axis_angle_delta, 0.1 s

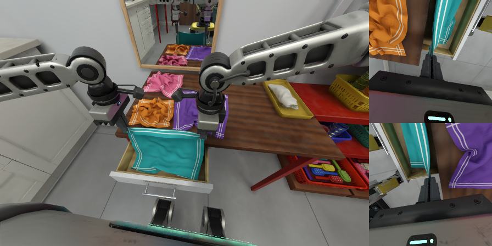R 354 -17 827, -1 0 -100, 100 2 -1, 2. L 346 251 827, -2 0 -100, -100 -2 2, 2. Base. Head 8 50. Camera 116 11 1160, 64 9 -77, 14 -99 0

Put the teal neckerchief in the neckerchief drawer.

right position: 0.5 0.1 -1.3; rotation: 0.14 -0.99 0.00 0.5; gripper: 0.0
left position: 0.5 0.1 -1.4; rotation: 0.14 -0.99 0.00 1.0; gripper: 0.0
head: -0.1 0.0
